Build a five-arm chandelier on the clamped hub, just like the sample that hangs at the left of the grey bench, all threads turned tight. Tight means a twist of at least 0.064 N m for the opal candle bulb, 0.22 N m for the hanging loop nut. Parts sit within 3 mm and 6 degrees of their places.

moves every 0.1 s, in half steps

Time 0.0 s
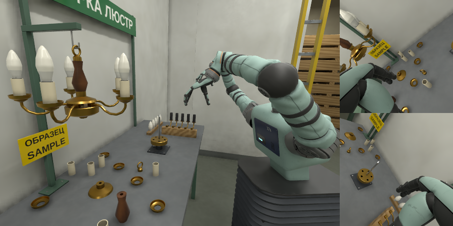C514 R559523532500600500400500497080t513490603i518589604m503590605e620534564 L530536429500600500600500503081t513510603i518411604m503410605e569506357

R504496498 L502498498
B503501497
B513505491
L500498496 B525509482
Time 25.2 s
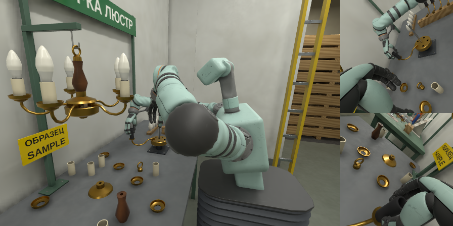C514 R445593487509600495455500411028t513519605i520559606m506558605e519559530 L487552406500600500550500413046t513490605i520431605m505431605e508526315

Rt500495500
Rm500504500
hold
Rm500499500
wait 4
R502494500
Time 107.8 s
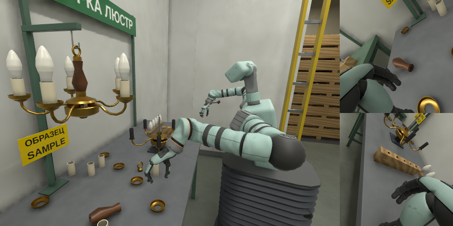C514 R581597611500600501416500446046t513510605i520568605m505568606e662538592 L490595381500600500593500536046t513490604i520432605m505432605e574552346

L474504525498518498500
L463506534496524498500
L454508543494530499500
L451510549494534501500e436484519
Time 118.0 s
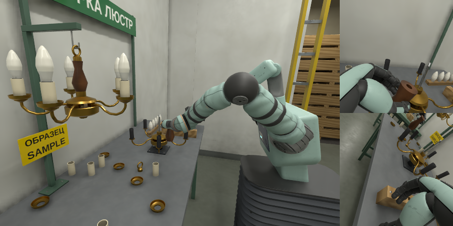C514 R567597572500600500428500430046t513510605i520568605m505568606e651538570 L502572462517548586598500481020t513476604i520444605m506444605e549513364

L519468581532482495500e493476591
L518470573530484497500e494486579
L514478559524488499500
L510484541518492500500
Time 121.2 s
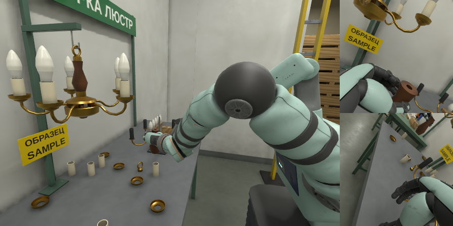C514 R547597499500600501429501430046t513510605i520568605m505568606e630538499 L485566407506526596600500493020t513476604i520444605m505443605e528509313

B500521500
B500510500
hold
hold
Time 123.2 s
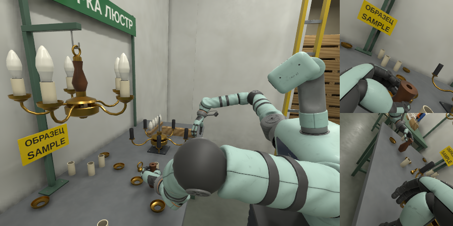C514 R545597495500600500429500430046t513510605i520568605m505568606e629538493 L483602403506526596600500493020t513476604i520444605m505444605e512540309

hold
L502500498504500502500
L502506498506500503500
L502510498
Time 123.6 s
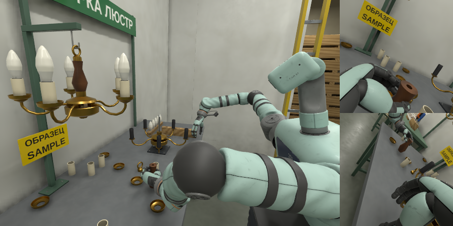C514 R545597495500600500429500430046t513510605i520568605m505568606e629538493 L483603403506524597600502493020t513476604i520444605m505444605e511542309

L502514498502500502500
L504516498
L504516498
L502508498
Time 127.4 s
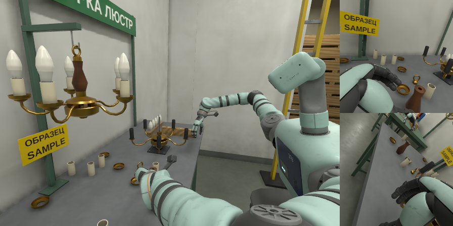C514 R545597495500600500429500430046t513510605i520568605m505568606e629538493 L485591376533556576591501459046t513490604i520432606m506431605e522544270

L504496461489512507500e514552464
L505498455487516507500
L506498441481522510500
L507498431477526512500
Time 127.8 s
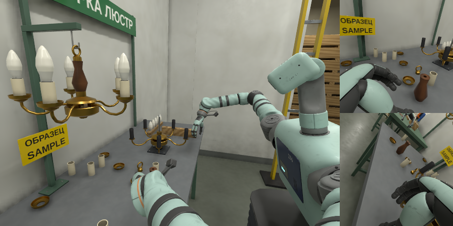C514 R545597495500600500429500430046t513510605i520568605m505568606e629538493 L485591365537567564586502449046t513490604i520432606m506431605e527552261

L507498429477528514500
L505498429479526514500
L505498429480526516500
L505498429480526518500
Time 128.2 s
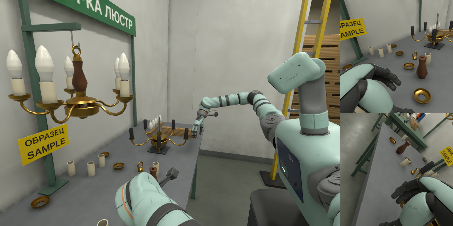C514 R545597495500600500429500430046t513510605i520568605m505568606e629538493 L486591349539580545574502432046t513490604i520432606m506431605e532551255

L505500429480526518500
L505500429482526520500
L505500429482526520500
L505500429482526520500e525482485
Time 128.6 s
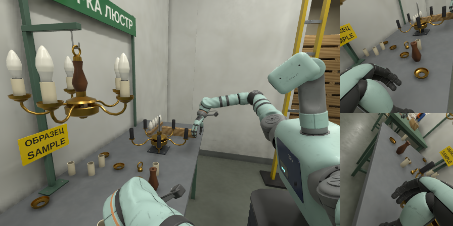C514 R545597495500600500429500430046t513510605i520568605m505568606e629538493 L487592332533591526559501419046t513490604i520432606m506431605e538549251

L507500429484526522500
L507500429486526524500
L506502427486526524500
L504502427486524524500
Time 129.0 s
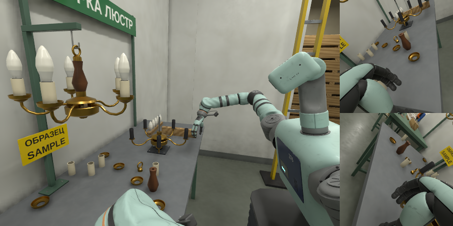C514 R545597495500600500429500430046t513510605i520568605m505568606e628538493 L488593316520597510541501409046t513490604i520432606m506431605e545544246

L505502429488524523500
L507504437490522521500
L507504447494520519500
L504502461495514513500
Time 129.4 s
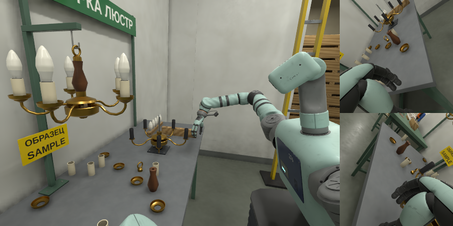C514 R545597495500600500429500430046t513510605i520568605m505568606e628538493 L488594302504600502525501403046t513490604i520432606m506431605e553541243

L503500476497508508500
L503498488498504504500
hold
hold
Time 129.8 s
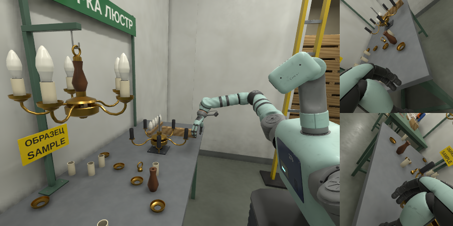C514 R545597495500600500429500430046t513510605i520568605m505568606e628538493 L488595299500600500522500402046t513490604i520432606m506431605e555540242

hold
hold
L502498500
hold
L502498500
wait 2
B500499500
B502494500
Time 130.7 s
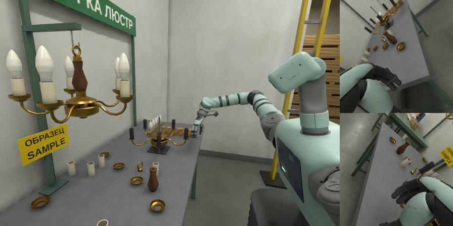C514 R545597495500600500429501430046t513510605i520568605m505568606e628538493 L488595299500600500522500402046t513490604i520432606m506431605e555540242

B505486500
B508477500
B510468500
B513460499
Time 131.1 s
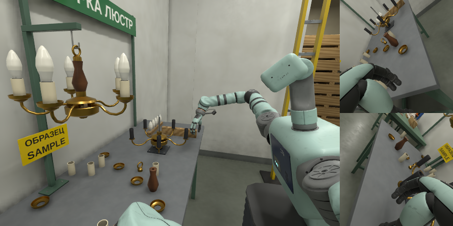C514 R545597507500600501429501430046t513510605i520568605m505568606e628538503 L488595311501600500522500402046t513490604i520432606m506431605e554540253

B515453499
B517447500
B519442500
B520438499
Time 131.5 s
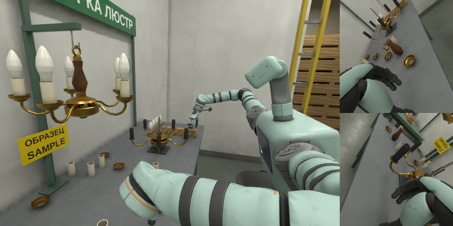C514 R544597532500600501429501430046t513510605i520568605m505568606e627538527 L487595337500600500522500402046t513490604i520432606m506431605e553540277

B521436499
B521435499
B521436499
B520437500
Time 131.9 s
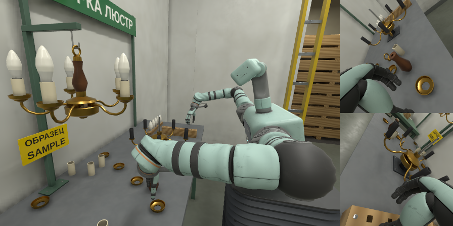C514 R543597563500600500429500430046t513510605i520568605m505568606e626538557 L485595368500600500521500402046t513490604i520432606m506431605e551540307

B519440500
B518445499
B516450499
B514456500
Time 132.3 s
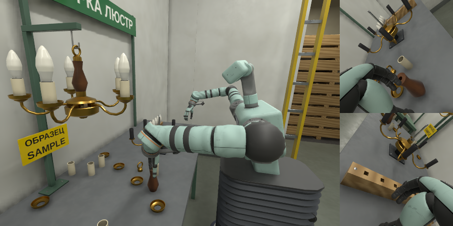C514 R543597588500600500428500430046t513510605i520568605m505568606e626538583 L485595393501600500521500402046t513490604i520432606m506431605e551540333

B512464500
B509472499
B506480499
B504490500
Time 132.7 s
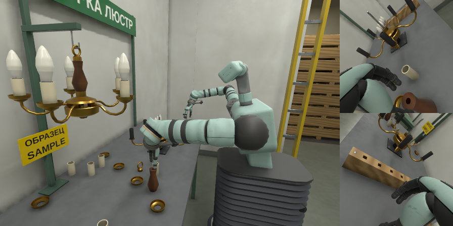C514 R543597600500600500428500430046t513510605i520568605m505568606e626538597 L484595405500600500521500402046t513490604i520432606m506431605e550540346

hold
hold
hold
hold
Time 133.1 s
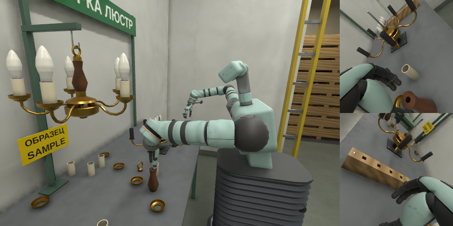C514 R542596599500600501428501430046t513510605i520568605m505568606e625538597 L484595404500600500521500402046t513490604i520432606m506431605e550540347

hold
hold
hold
hold
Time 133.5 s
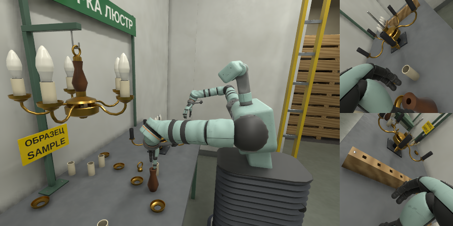C514 R542597599500600500428500430046t513510605i520568605m505568606e625538597 L484595404500600500521500402046t513490604i520432606m506431605e550540347

L500512498
L498526500
L498538500
L500544500
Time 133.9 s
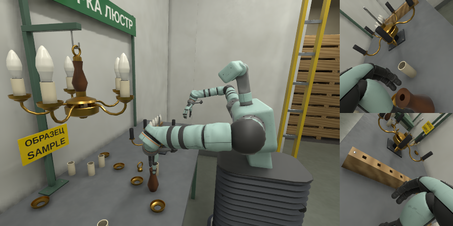C514 R542597599500600500428500430046t513510605i520568605m505568606e625538597 L483602404501600500521500402046t513490604i520432606m506431605e548542347

L502534498
L502518498
L504506500
L502500500
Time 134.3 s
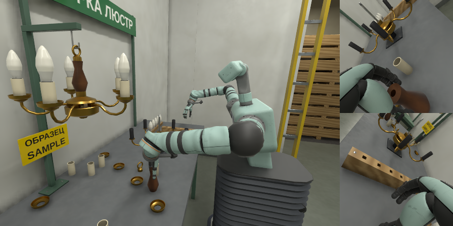C514 R542597599500600500428500430046t513510605i520568605m505568606e625538597 L483606404501600500521500402046t513490604i520432606m506431605e547543347

hold
Lt500497500i500503500m500503500
Lt500491500i500508500m500509500
Lt500488500i500512500m500512500
Lt500489500i499512500m500512500
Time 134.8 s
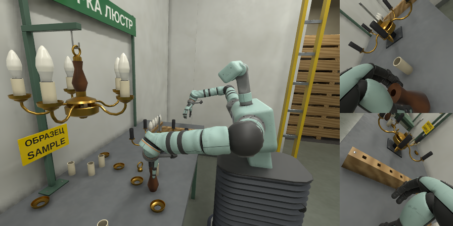C514 R542597599500600500428500430046t513510605i520568605m505568606e625538597 L483606404501600500521500402027t513481605i521441606m506441606e547543347

Lt500497499i499502499m500502499
Lt500493499i499504499m500504499
Lt500499500m500502500
Lt500494499i500506499m500505499
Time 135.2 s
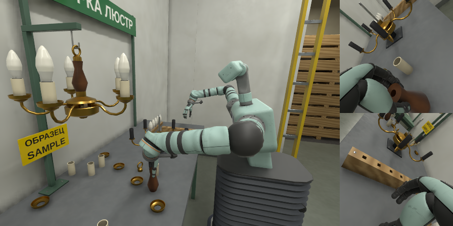C514 R542597599500600500428500430046t513510605i520568605m505568606e625538597 L483606404500600500521500402021t513478604i520444605m506445605e547543347

Lt501490497i500507499m500506498
Lt501487497i499507499
L502496500t501487496i499507498m499506498
L502492500i499508498
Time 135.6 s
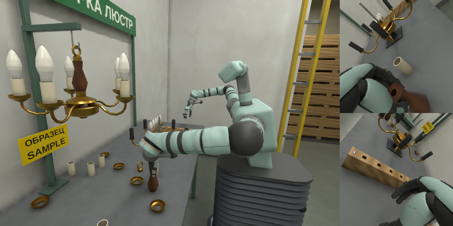C514 R542597599500600500428500430046t513510605i520568605m505568606e625538597 L483606404501600500521500402018t513476604i520445605m505446605e547543347

L502486500
L502478500
L504474500
L504476498
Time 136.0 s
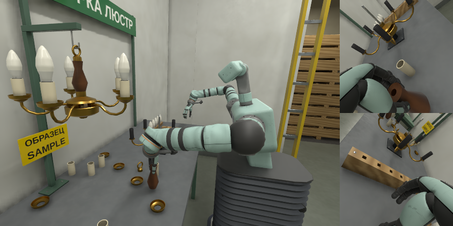C514 R542597599500600500428500430046t513510605i520568605m505568606e625538597 L483602404500600500521500402018t513476604i520445605m505447605e548542347

L502480498
L502486500
hold
hold
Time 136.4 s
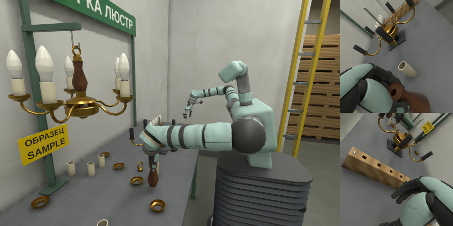C514 R542597599500600500428500430046t513510605i520568605m505568606e625538597 L483600404501600500521500402018t513476604i520445605m505447605e549541347

hold
L501488508
L502476520
L504458536
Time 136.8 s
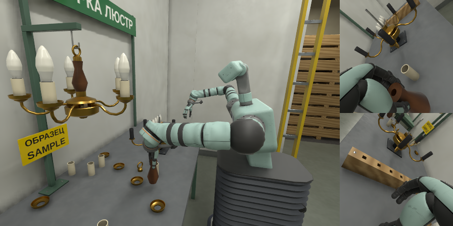C514 R542597599500600500428500430046t513510605i520568605m505568606e625538597 L483597407501600500521500402018t513476604i520445605m505447605e548541347

L505440552
L507428564502500500500
L508424572
L510422575
